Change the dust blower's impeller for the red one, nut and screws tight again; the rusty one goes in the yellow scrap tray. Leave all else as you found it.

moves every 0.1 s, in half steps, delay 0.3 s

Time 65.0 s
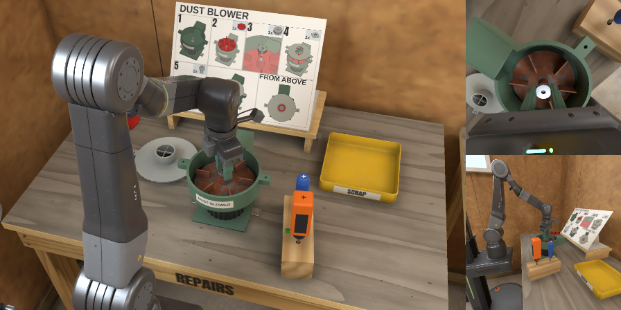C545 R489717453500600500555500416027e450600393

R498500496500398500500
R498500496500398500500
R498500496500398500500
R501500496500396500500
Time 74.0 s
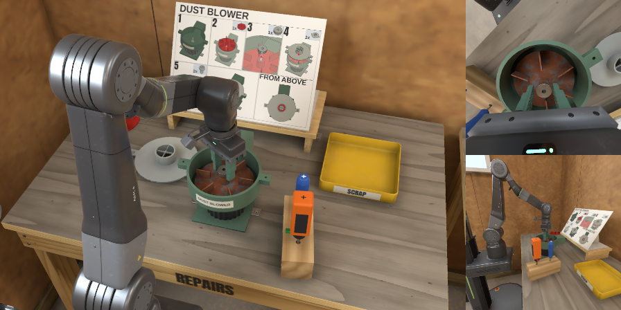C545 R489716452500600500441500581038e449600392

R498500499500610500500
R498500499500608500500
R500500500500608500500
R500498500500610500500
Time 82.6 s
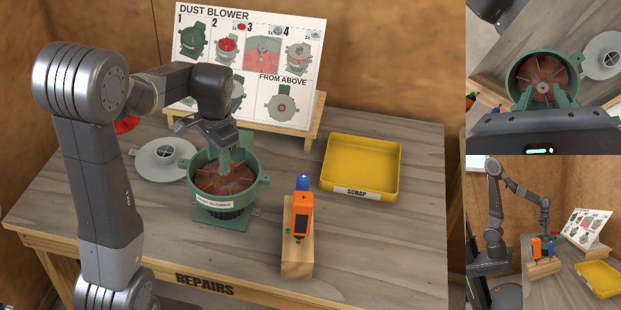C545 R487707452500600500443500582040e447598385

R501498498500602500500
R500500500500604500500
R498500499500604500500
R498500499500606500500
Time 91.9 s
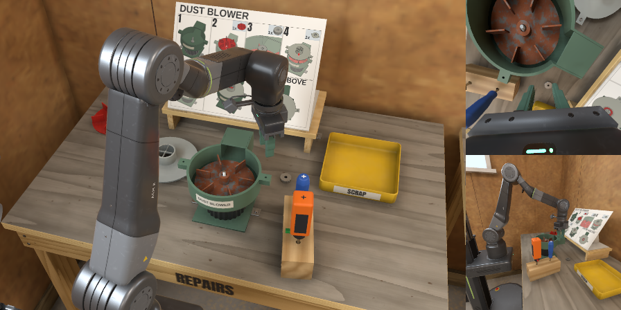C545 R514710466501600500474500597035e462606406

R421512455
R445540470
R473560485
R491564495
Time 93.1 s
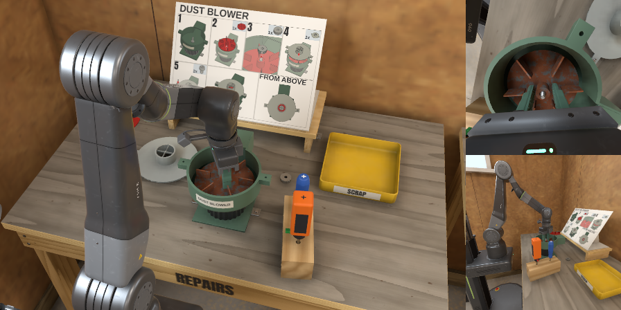C545 R489724453500600500474500597035e451601397

hold
hold
hold
hold
hold
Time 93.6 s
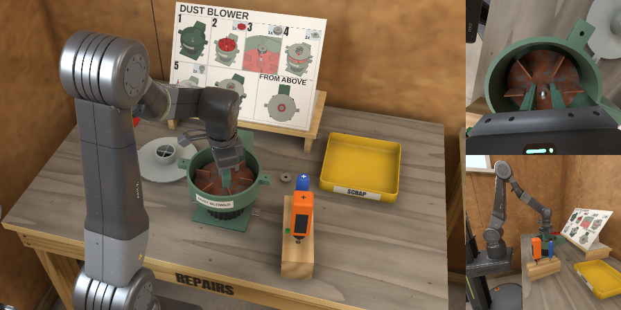C545 R489723453500600500474500597025e451601397

hold
R500482500
R500462500
R498446499
R502440501
R513436503
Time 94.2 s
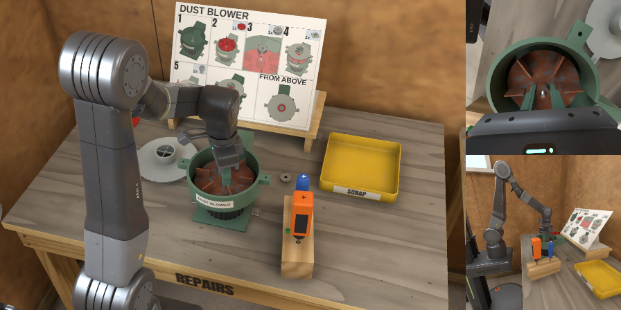C545 R489721453500600500474500597026e451601397

R532440508
R561462520
R588484529
R601496532
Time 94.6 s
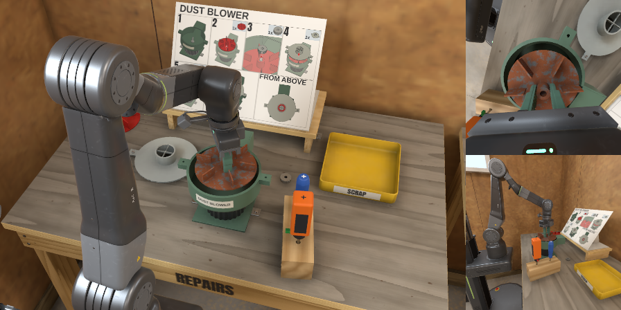C545 R491709453500600500474500597026e449599390

R601496532
R599496531
R599496531
R599496531
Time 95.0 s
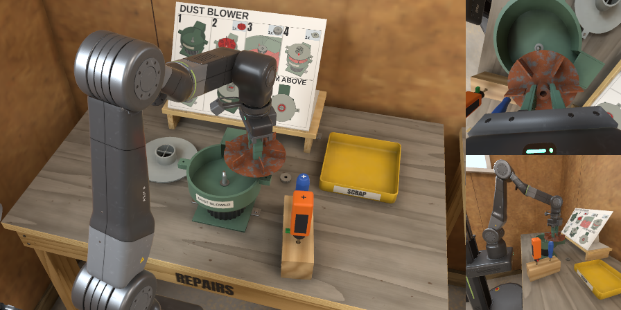C545 R511706460500600500474500597026e456602397

R598496529
R598496529
R599496531
R598496532
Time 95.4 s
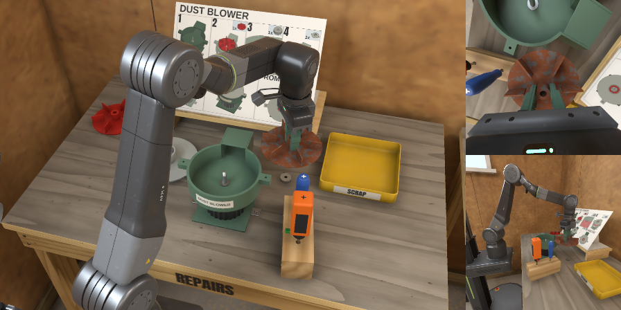C545 R534706467500600500474500597026e470609408

R597500531
R595510530
R592524530
R582540527
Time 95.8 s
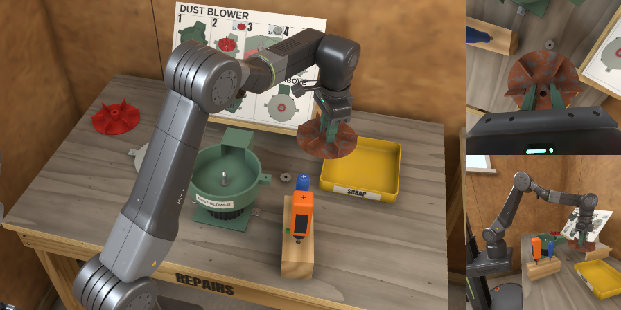C545 R556706474500600500474500597026e484620418

R566556521
R545568514
R529574509
R512560505
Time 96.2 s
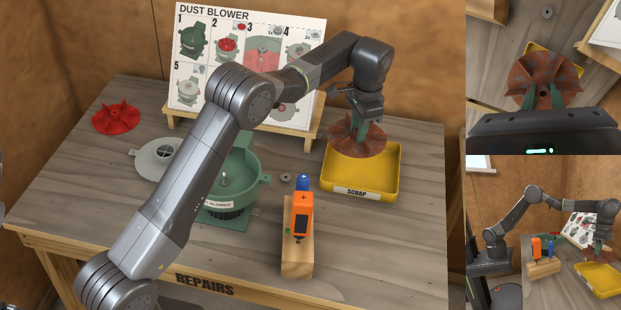C545 R576715480500600500474500597026e499637427

R502538501
R497514500
hold
hold
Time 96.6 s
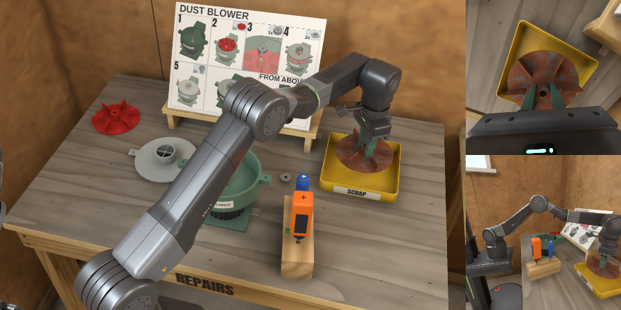C545 R582730482500600500474500597026e507650431

R497494497
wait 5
R496492499
hold
hold
hold
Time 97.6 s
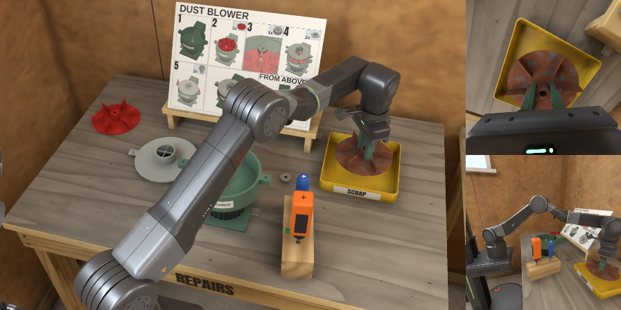C545 R582732482500600500474500597026e507650432

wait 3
R497508497
R495524496
R494538498
R496540499
R497538497
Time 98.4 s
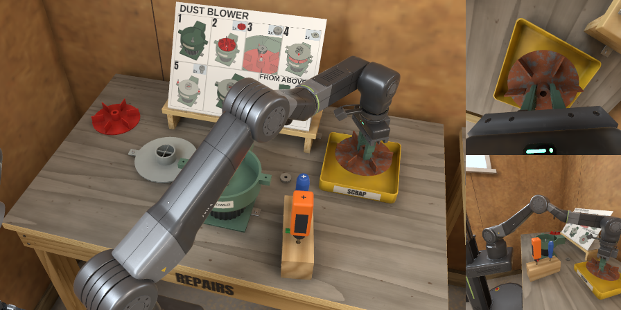C545 R582732482500600500474500597026e507650432

R498530499
R497518497
R497512497500500500510
hold
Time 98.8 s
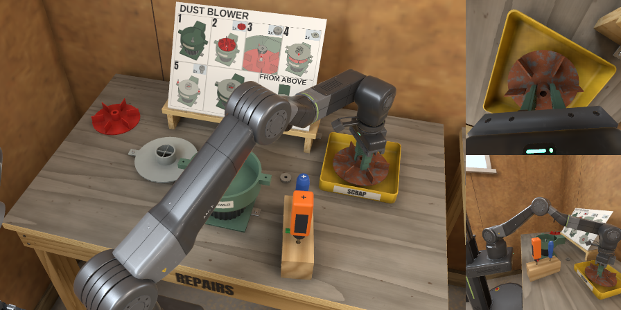C545 R581742482500600500474500597026e508654433

hold
hold
hold
hold
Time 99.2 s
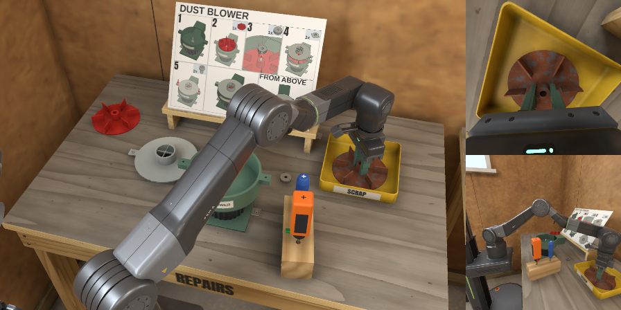C545 R581746482500600500474500597026e509655434

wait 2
R497478500
R496456499
R485434490
R470422480
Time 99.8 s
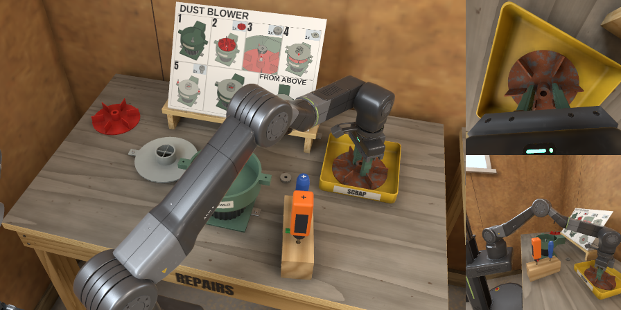C545 R581746482500600500474500597036e509655434

R449420468
R431428458
R422434453
R419436456
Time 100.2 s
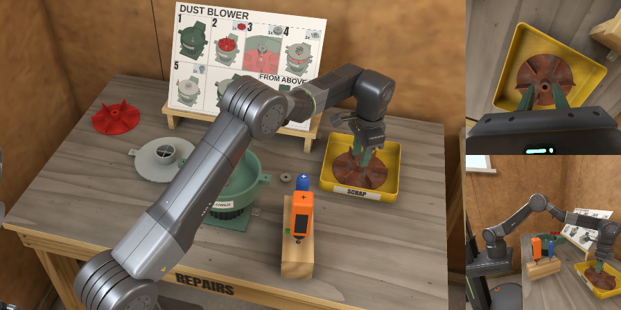C545 R578733480500600500474500597036e505646430

R414442462
R408448473
R401456485
R394464495
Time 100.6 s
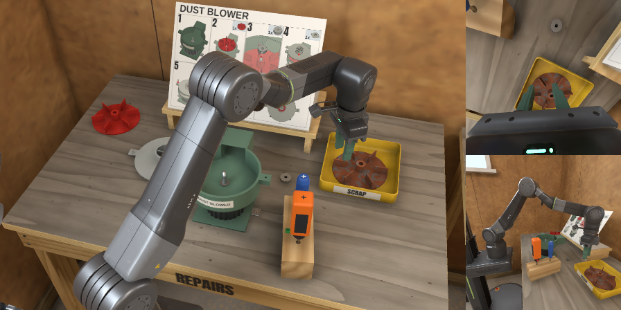C545 R562718471500600500474500597036e492626420

R393476507
R393486515
R394494524
R395498530
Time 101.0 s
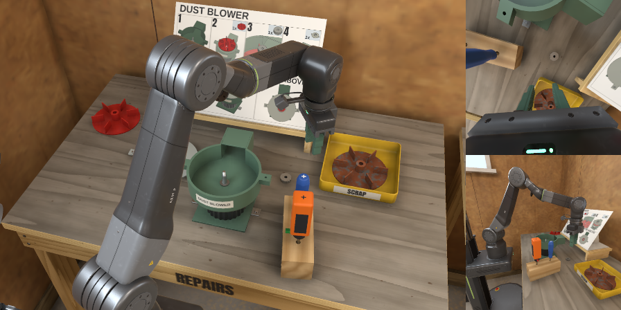C545 R541709467500600500474500597036e476613412

R395500532
R395500532
R395502532
R397502534
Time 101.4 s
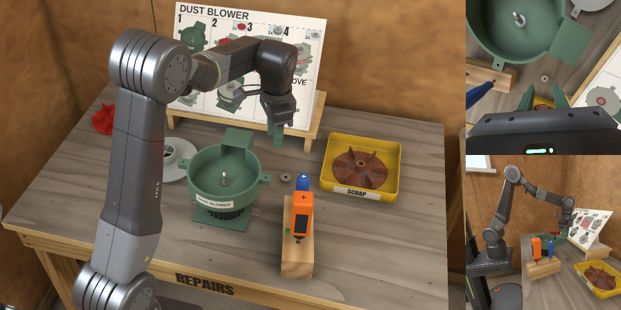C545 R518707473500600500474500597036e464608409

R397502534
R395502532
R395502532
R398502532
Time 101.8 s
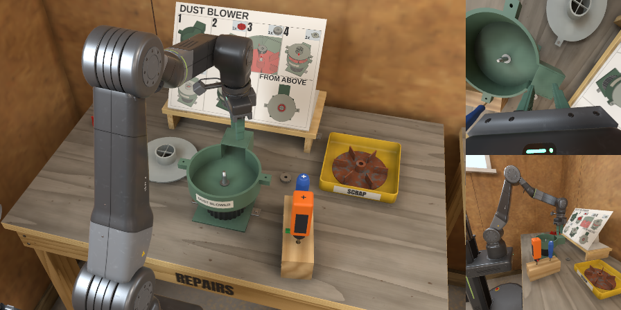C545 R495708480500600500474501597036e454606410

R398502532
R398502532
R397502534
R397502534
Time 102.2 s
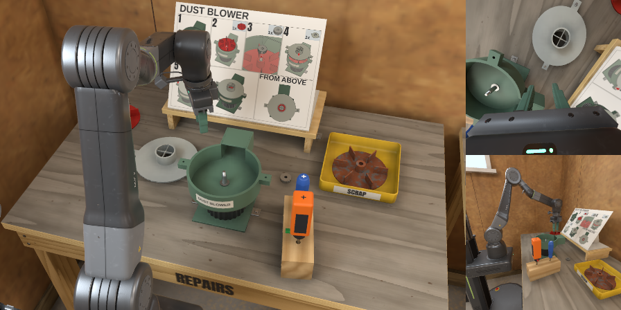C545 R472709488501600500474501597036e445606411

R398502532
R398502532
R400506536
R403512542
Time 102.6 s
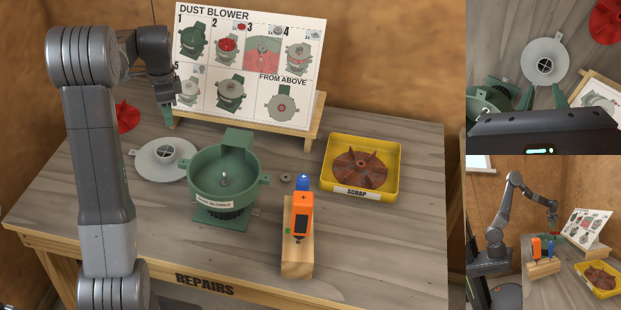C545 R449710496501600500474501597036e437608415

R411522551
R419530557
R428538565
R437544570
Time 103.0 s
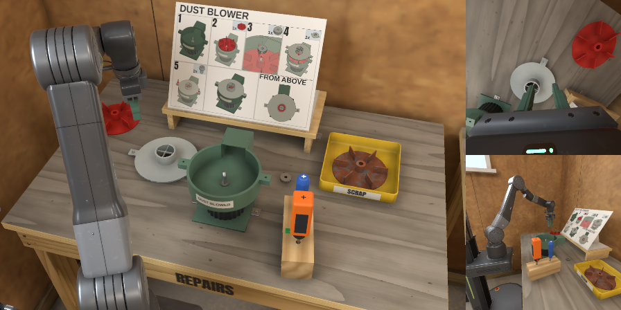C545 R427711505501600500474501597036e428612422

R450552576
R462558577
R472560578
R475556573
